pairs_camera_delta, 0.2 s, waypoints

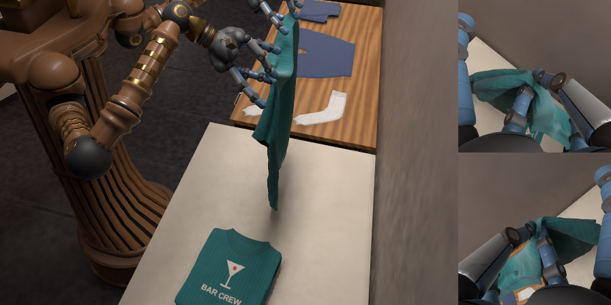R 109 -211 1060, 85 47 24, -47 47 75, 0, tips 0 -8 182, 116 0 177, 7 6 182, -116 0 177. L 210 -450 1290, 81 57 13, 49 -53 -69, 0, tips 0 8 181, 116 0 177, 1 -8 183, -116 0 177. Base. Camera 2131, 0 -70 -72

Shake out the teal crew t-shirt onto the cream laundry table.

R: position x=-1 y=+0 z=-1 rotation rx=+0.0 ry=+0.1 rz=+0.5 thumb thumb_x=+0 thumb_y=+33 thumb_z=-22 index index_x=+1 index_y=+0 index_z=+0 middle middle_x=-7 middle_y=-44 middle_z=-32 ring ring_x=+0 ring_y=+0 ring_z=-1 | L: position x=+0 y=+0 z=+1 rotation rx=-0.1 ry=-0.3 rz=+0.2 thumb thumb_x=+0 thumb_y=-31 thumb_z=-22 index index_x=+0 index_y=+0 index_z=-1 middle middle_x=+0 middle_y=+46 middle_z=-33 ring ring_x=+0 ring_y=+0 ring_z=+0 | base forward=+0 left=+0 turn_left=+0.0
